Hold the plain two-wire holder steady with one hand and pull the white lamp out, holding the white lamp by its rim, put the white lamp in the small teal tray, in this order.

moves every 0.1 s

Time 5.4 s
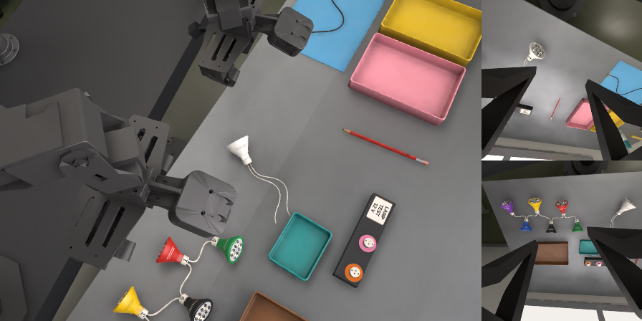C570 R466618272499600500538501593066 L493640339500600502538499592066

R500494500501500498500 L500490499497500499466
R501500506499502497500 L503493496497501500500
R502509516497504494500 L507498492496504500500
R504521530494508491500 L513505486495507501500
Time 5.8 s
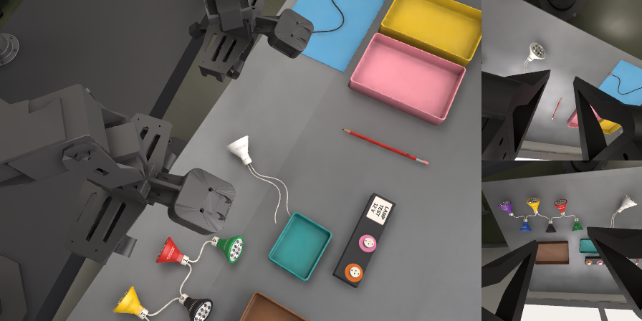C570 R467620274501600498541502591066 L494640338499600501541499591032

R506530544492510488500 L519512480494509501500
R507536551491511486500 L522515477493511502500
R508539554490512485500 L524516477493512502500
R508539554490512484500 L523517477493512502500
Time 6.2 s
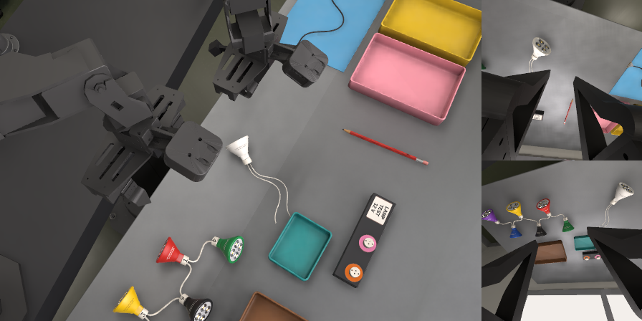C570 R468632290514598487555504583066 L500648333497600498553504585032

R510538554491513484500 L523517477493512502500
R511537554491513484500 L522517477493512502500
R512538554490513484500 L521517477493512502500
R514536555490513484500 L519518477493512502500
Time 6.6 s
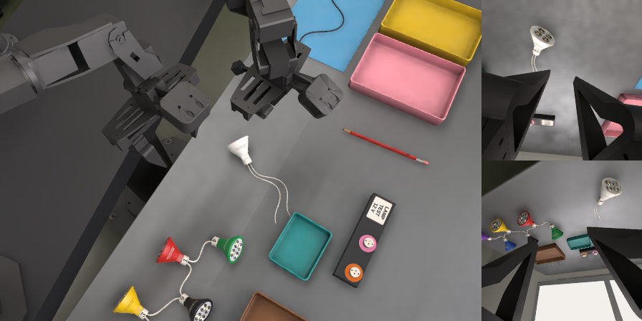C570 R470646306525593473569503572066 L507656327493600494564509576032

R516536555490512484500 L516520477492512501500
R518535553490513484500 L508520476492512501500
R522535551490513484500 L496519475492513501500
R528533545491514485500 L484516477493513502500
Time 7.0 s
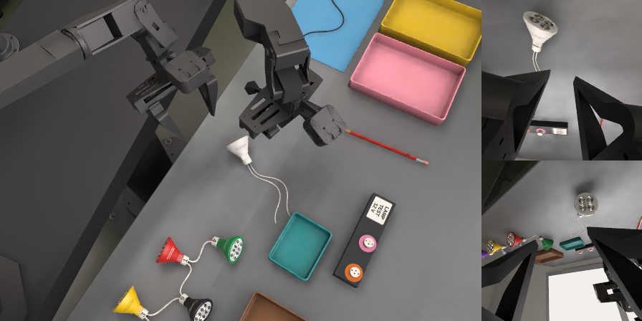C570 R475660323534584458579498561066 L509666321490599490574514566032

R535531537491513486500 L476513480494513502500
R539524524492512487500 L473507483494511502500
R540515511494511489500 L476500485494509501500
R532506502496509491500 L483495489495506501500
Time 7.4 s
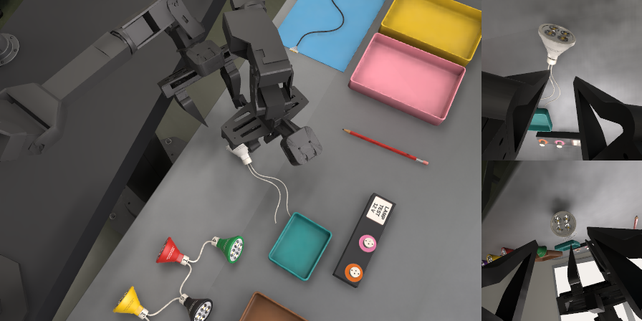C570 R485670332538576447585493551066 L501670316486598487581519556032

hold
R512494497
hold
hold
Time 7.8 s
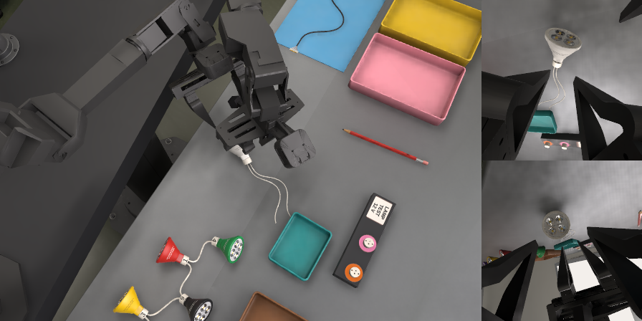C570 R489671331538574444587492548066 L500670316485598487581520555032

R505493497501500497500 L498500495498501501500
R508497489500501494500 L495509491498501502500
R511505482499502493500 L493517488498501504500
R514506478499503491500 L493519485497501505500
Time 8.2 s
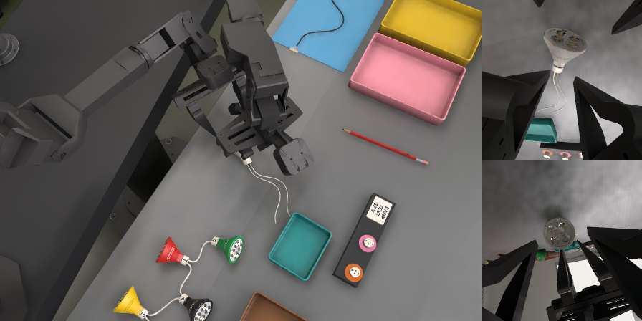C570 R490678327539571441588492547066 L499676315482598488581522555032

R516506479499503492500 L494517487497501505500
R514503483500503493500 L496512490497500504500
R511497490 L499505493
hold
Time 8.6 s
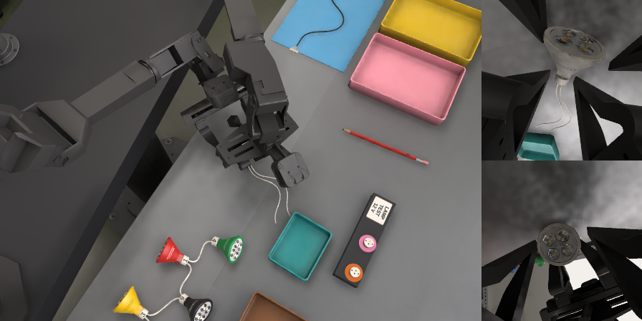C570 R493683321540568438589488545066 L497682313478597488580525554032

R506490500501500497500 L503493494497500500500
hold
hold
R504488502 L503493496497500500492
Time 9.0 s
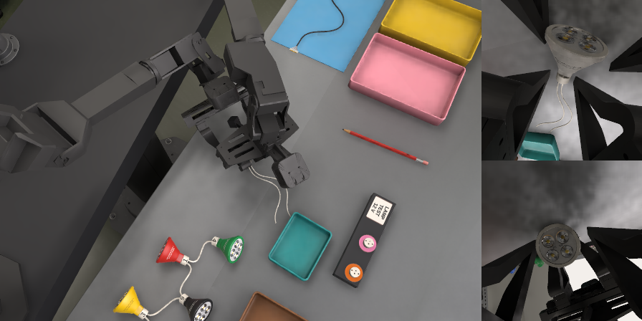C570 R493683321540568438589488545066 L497682313478597487580526554032

R503487499500501497500 L503494496
R501485497499502497500 L503494496498499499473
R501485497499503497500 L503494497
hold
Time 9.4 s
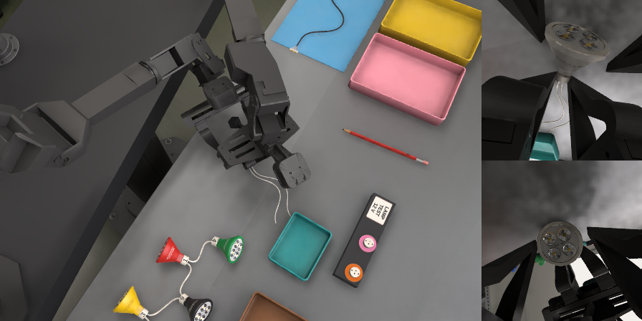C570 R492682320539567437589488543066 L497683312478597487580526555015

R503486500500501497500
hold
R504487502501500497460
R504488502501500497460
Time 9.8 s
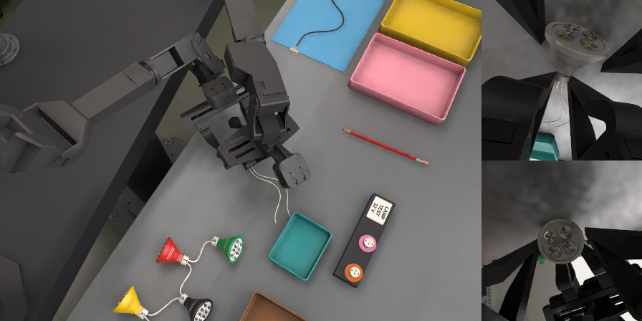C570 R492682320539566436590489543047 L497683312478597487580526555015

R503488502502500497460
R503488502502500497490
R503488502502500497490
R503488502502500498490
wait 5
R495477523505496497500 L507500500499499499500
R487468542508492495500 L512506502500498499500
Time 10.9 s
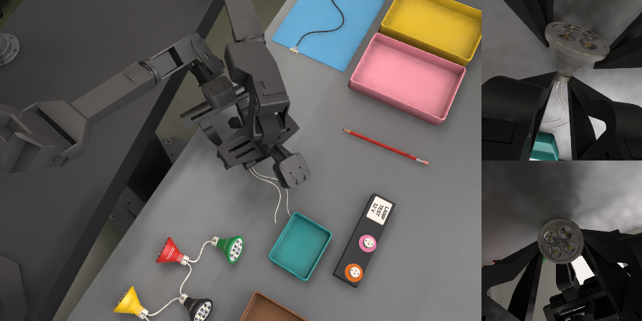C570 R492682320540565436589488543046 L497683312478597487580526555015

R479464556509489495500 L515511503
R471460567510487494500 L518514504501497499500
R467459573510486494500 L520516505
R464459576510485494500 L521517505501496499500
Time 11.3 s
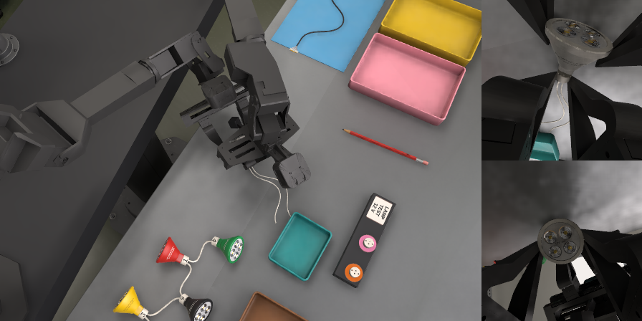C570 R492681322540567437589487543046 L497683312478597487580526554015

R464464572509485494500 L521518505
R479476539505492497500 L521517506
R501481509 L521517507
R510481499
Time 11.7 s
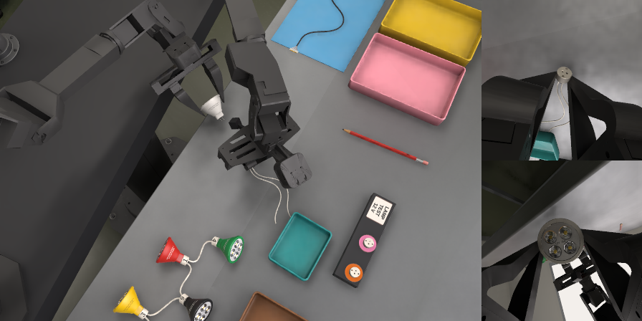C570 R480678340550568447582484555046 L498683312478596485580526555015

hold
R503486503
hold
hold
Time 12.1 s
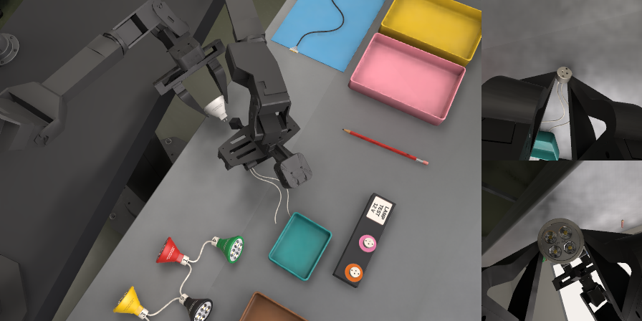C570 R481677339549569446583483554046 L498683312478596485579527555015

R502483502 L510510501502499499517
R503479501503500498500 L501504496501501500500
R503477498 L503504498
R503474495 L504504499500501500500
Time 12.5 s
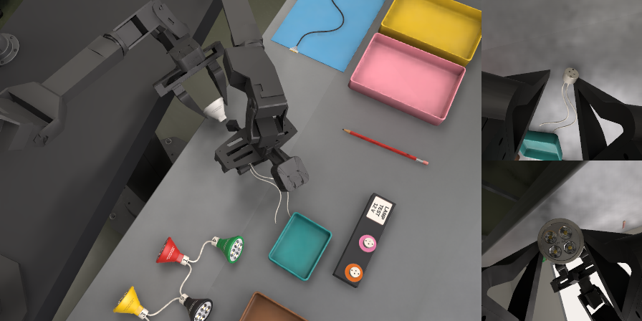C570 R481677338549568446583484554046 L496682310477596487580526554032

R504471492
R504469490 L505500498
R503469485505500497500 L506479495495500498500
R503468480505500498500 L510457494492500497500
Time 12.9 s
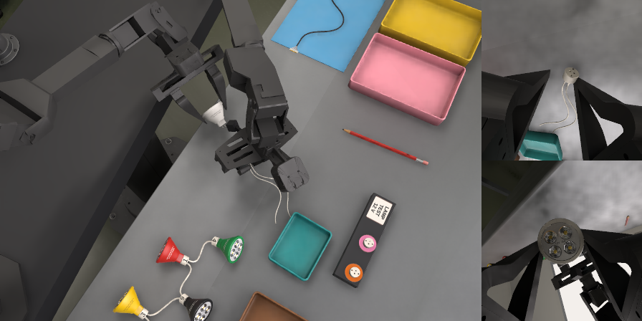C570 R480675334549569446583484554046 L496682310477596486580527554032

R505466474 L525443506
R509465468505500498500 L542434523492499497500
R515464460505500498500 L560438537491498497500
R522463452505499498500 L573453546491497497500
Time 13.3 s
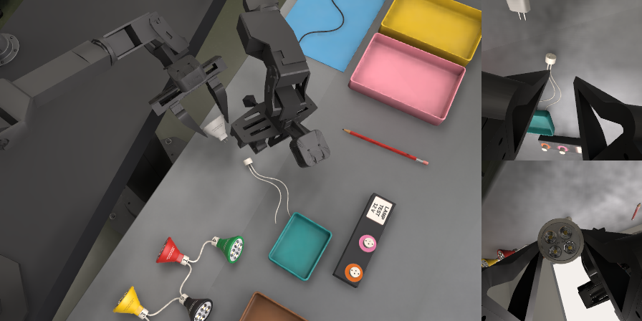C570 R482670324548570447583484554046 L507671318479596483581527552032

R533463444505499499500 L570466545491497498500
R542465438504499499500 L557474538492498498500
R548469435504499500500 L535476524
R551474435504499500500 L515477510
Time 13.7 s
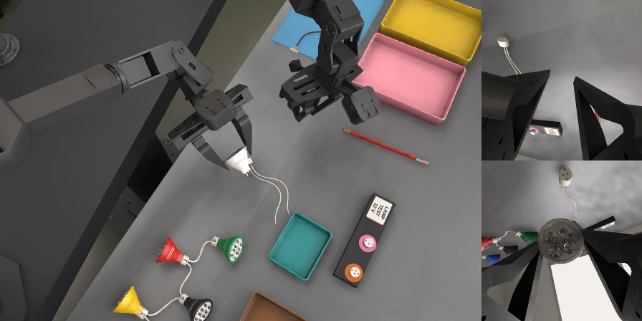C570 R494665304546573449583487555046 L525669332480596479580529553032

R554481437504499500500 L503477500
R555488438504499500500
R554493442505499500500
R552499446
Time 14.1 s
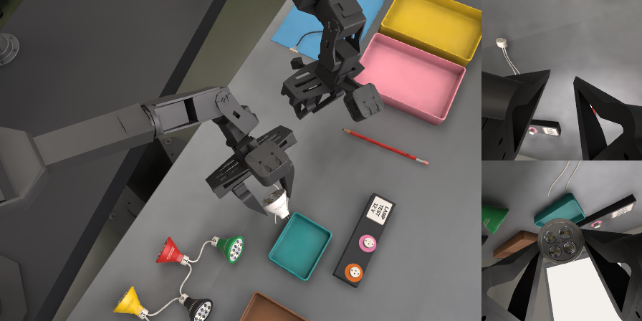C570 R510664284544576452582488556046 L525669332480595478580529553032

R543507456503499500500
R534510467
R522506481
R514500493502499498500
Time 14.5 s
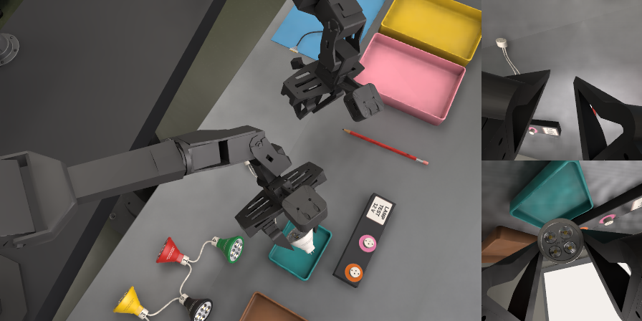C570 R520670273542577453582489555046 L525669332480595478580529553032

hold
hold
R504502502
R503512502500499498500
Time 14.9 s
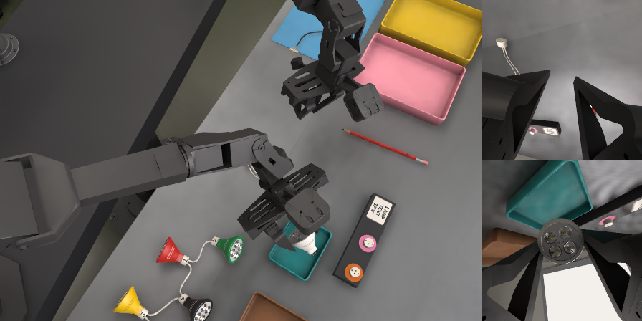C570 R521671273543578454582488556046 L525669332480595478580529553032

R503521502
R502524502
R502519502
R502512502500499499514
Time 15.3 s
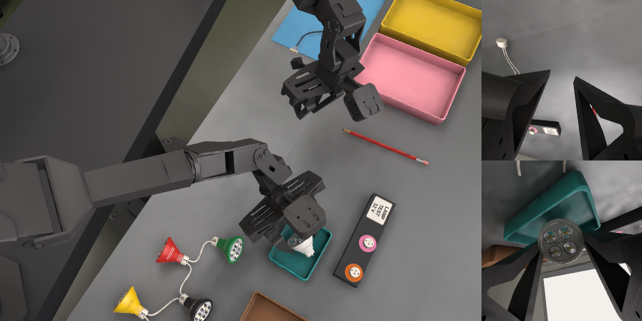C570 R520680273542578453582489556052 L525669332480595478580529553032

R502504502
R503499502
R503496502500499498500
hold
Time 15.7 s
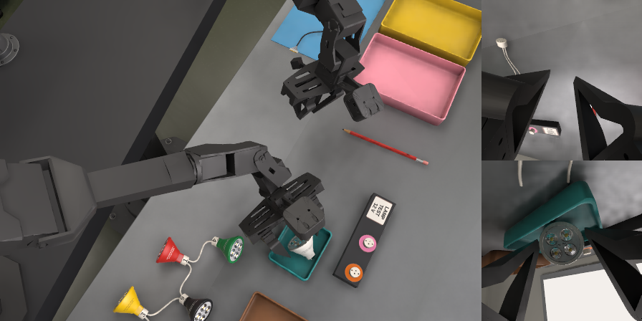C570 R520681273542578453582489556060 L525669332480595478580529553032

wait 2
R505479503501499496500
R507462505502499493500
R504443508503499493500
R498424510
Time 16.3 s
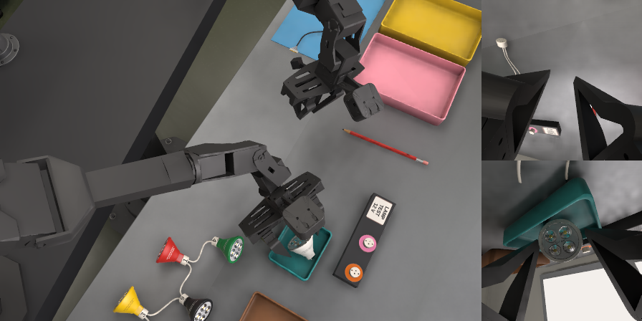C570 R521679273544577454582487556060 L525669332480595478580529553032

R488421507
R479429503
R482448499
R489464499
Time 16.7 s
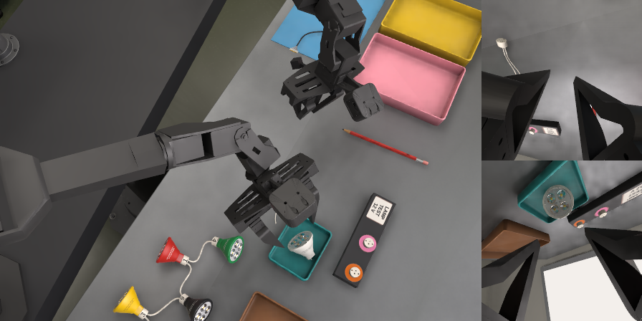C570 R516662274546577455581485557060 L525669332480595478580529553032

R496475499
hold
hold
hold
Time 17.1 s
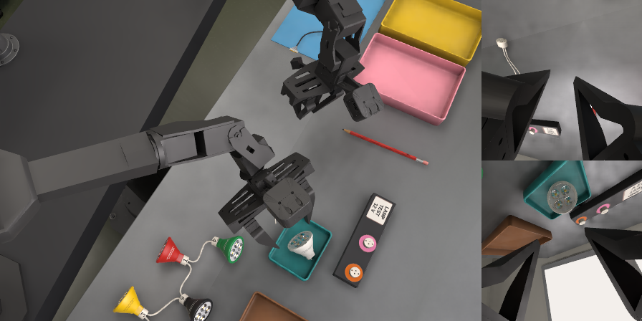C570 R514661274545577455581485557060 L525668332480595478580529553032

hold
hold
hold
hold
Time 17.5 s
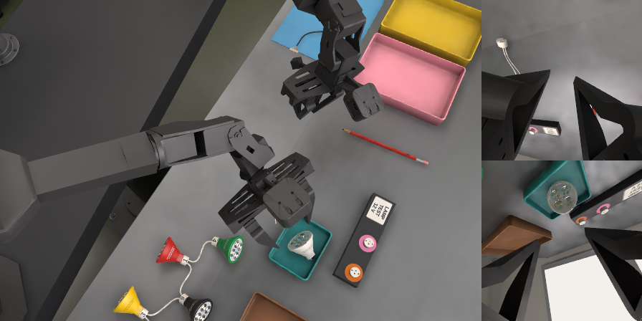C570 R514661274545577455581485557060 L525668332480595478580529553032

hold
hold
hold
hold
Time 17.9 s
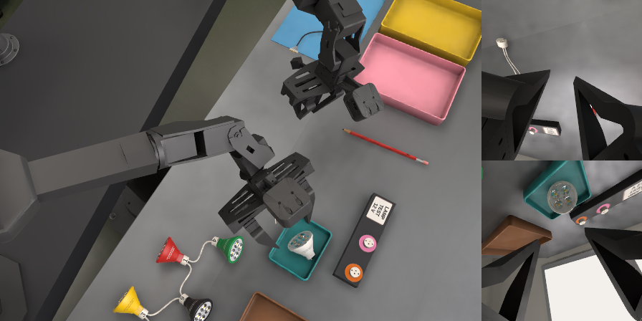C570 R514661274545577455581485557060 L525668332480595478580529553032

done
